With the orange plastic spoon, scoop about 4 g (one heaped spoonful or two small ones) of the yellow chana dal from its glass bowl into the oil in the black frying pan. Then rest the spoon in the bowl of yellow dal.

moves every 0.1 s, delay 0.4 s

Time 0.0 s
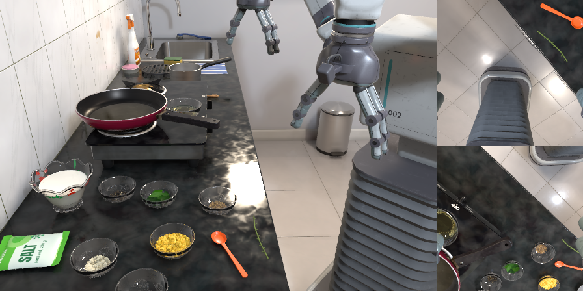C528 R524553498500600500572500431126t500425646i512574647m488574647e571507579 L551565387500600500427500569126t500575645i512426647m488426647e648501387

R502498500 L502499500
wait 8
L502498500
R501500497499504500500t500506500i500494500m500494500e491504500 L505497500
R501501492497509500500t500512500i500489500m500489500e486509502 L508496500
R501503483491515499500t500511500i500489500m500489500e480516505 L514495501e510500491
R501505475485520498500t500509499i500490499m500490499e480521508 L520494501e516501485
R501508468479521495500t500507500i500489500m500489500e484524511 L528491501
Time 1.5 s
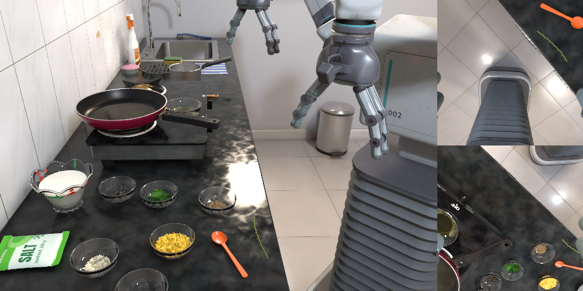C528 R524553498500600500572500431126t500425646i512573647m488573647e570508579 L551565387500600500427500569126t500575645i512426647m488426647e648501387

R500511465475520494500t500506500i500489500m500489500 L533489501
R500513463472519492500t500506500i500488500m500488500 L536487501e530495489
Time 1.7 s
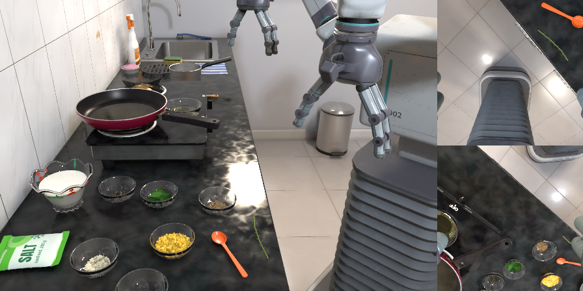C528 R524554495500600497566497425114t500434646i512565647m488565647e566511580 L553564387500600500427500569126t500575645i512426647m488426647e651500386

R499513462470517491500t500507499i500489497m500489497 L535488501e528502483
R499515461470515490500t500507499i500489492m500489492 L529491501e523503486
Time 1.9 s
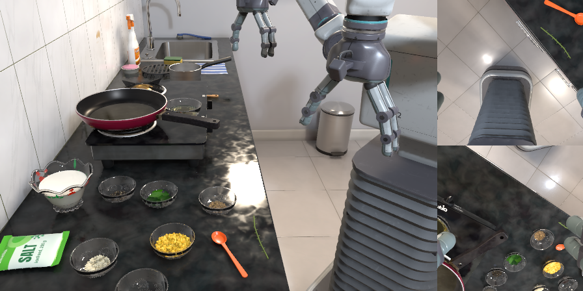C528 R523555489501599484554486417102t500439646i512559647m488559647e563516583 L557563387500600500427500569126t500575645i512426647m488426647e656500383

R498518459470514488500t500508500i500487486m500487486 L524493500
R497520459471512487500t500508497i500488487m500488487 L516494500
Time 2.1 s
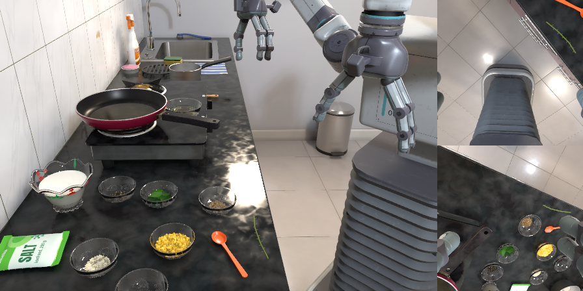C528 R523558480502594465540467414091t500443646i512552647m488552647e561522586 L564561388500600500427500569126t500575645i512426647m488426647e663498381

R497522457470511486500t500509494i500489492m500489492 L510496500
R497525453471511484500t500509490i500490497m500490497 L505497501
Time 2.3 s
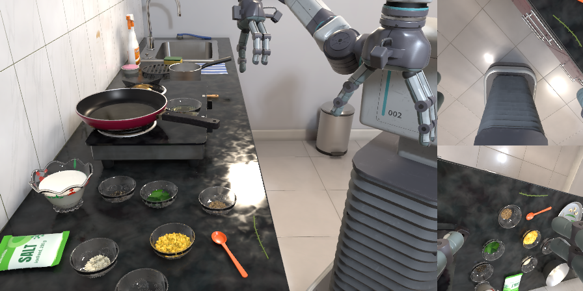C528 R523561472503584445527447420079t500448645i512544645m488544645e560529589 L571559388500600500427500569126t500575645i512426647m488426647e669499377

R497528449473510482500t500512487i500494499m500494499 L503498500
R496528451478508483500t500511490i500495499m500495499
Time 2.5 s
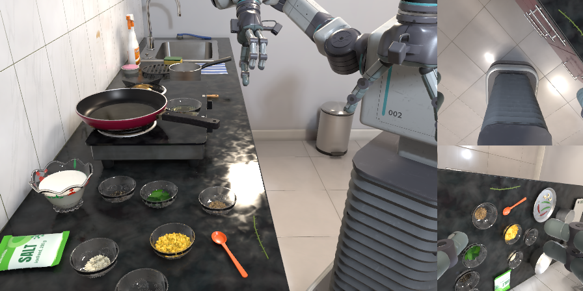C528 R522565463505570429513429431065t500452645i512534636m488534636e557535590 L576557388500600500427500569126t500575645i512426647m488426647e672498376

R496526455484506485500t500508495i500497500m500497500
R497523463490505487500t500506499
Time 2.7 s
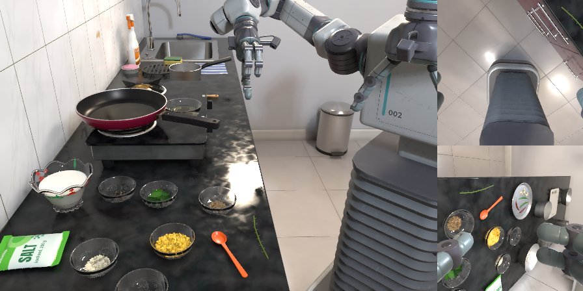C528 R521569453506553415500415447053t500459641i512528631m488528631e551543590 L577557388500600500427500569126t500575645i512426647m488426647e673498376

R499519469495504490500t500505500
R499516474497503492500t500505500i500499500m500499500
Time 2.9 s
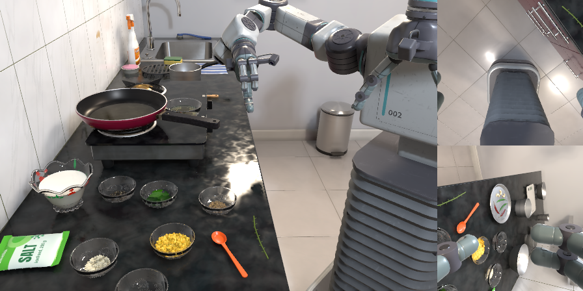C528 R520575442506535407484408464040t500467633i512524631m488524631e542553586 L577557388500600500427500569126t500575645i512426647m488426647e673498376

R498517472500503491500t500505499i500499499m500499499
R497519470503503490500t500501500i500499500m500499500
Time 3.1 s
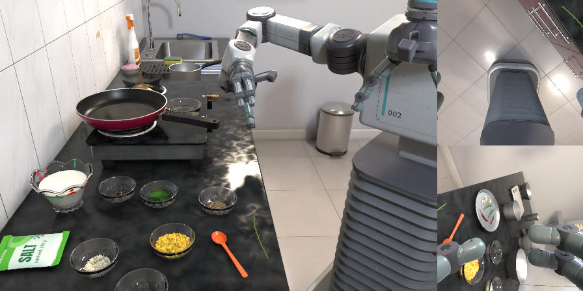C528 R519581433506525403473407474034t500471629i512522631m488522631e536560580 L577557388500600500427500569126t500575645i512426647m488426647e673498376

R497516475504503491500i500499500m500499500
R499512482505503493500t500500501i500500501m500500501
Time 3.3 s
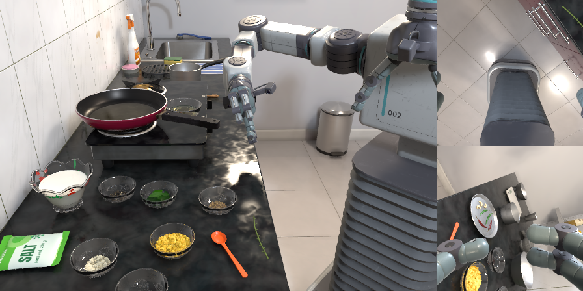C528 R518584427506522403466409478030t500475630i512522631m488522631e531564576 L577557388500600500427500569126t500575645i512426647m488426647e673498376

R500509485506502495500t500501500e489499482
R500507485506502496500e489498483
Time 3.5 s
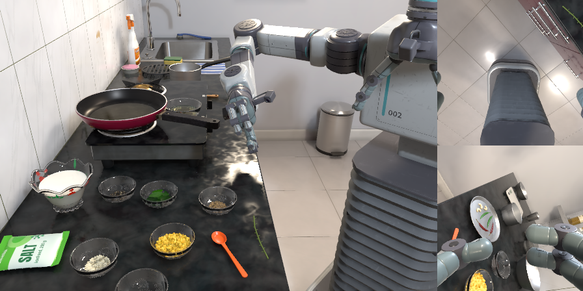C528 R518588420506522403459412477027t500477629i512521630m488521630e526566570 L577557388500600500427500569126t500575645i512426647m488426647e673498376

R501514482510502493500
R498517475515504491500
